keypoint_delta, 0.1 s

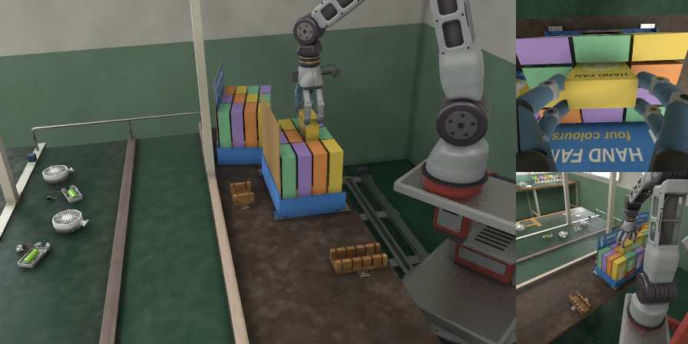R 130 571 1420, 0 100 0, 17 0 -99, 81, tips 18 -49 147, 18 48 147, -18 48 147, -18 -49 146. Base. Camera 834, -2 47 88, 100 4 0

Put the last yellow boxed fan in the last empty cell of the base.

R500529500502500485497500515t500513499i500480498m500479498r500523498 B500500500
